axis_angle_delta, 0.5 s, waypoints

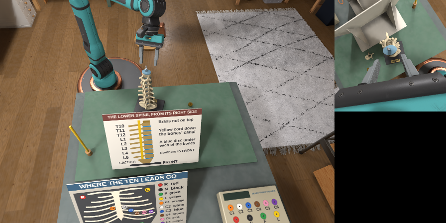R 174 581 349, 39 19 -90, 43 -90 -1, 54. Base. Camera 672 1024 989, -45 -29 -84, -60 80 4

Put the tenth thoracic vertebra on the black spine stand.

position: -3.9 10.2 -13.0; rotation: -0.01 0.03 -1.00 35.5
base: 0.0 0.0 0.0
